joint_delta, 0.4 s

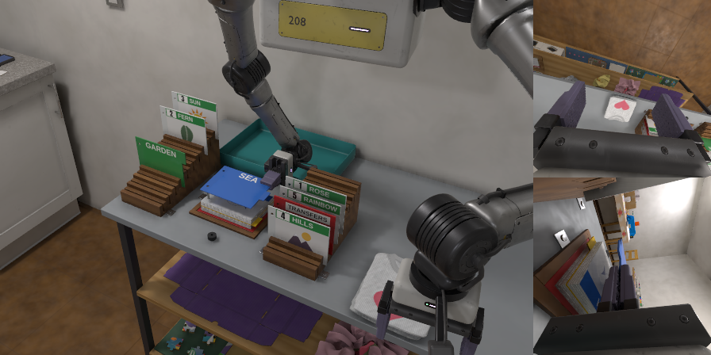R joints -32 13 -70 41 -110 -105 66, -77 -199 89, 99 -12 -7, 7 -1 100, 2. L joints 50 45 -56 95 63 -95 41, 536 289 387, 0 0 -100, 0 -100 0, 94. Torso joints 653. Base. Camera 1016 275 943, -75 -33 -57, -40 92 0

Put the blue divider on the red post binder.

R504496498484498497514498 B500500500
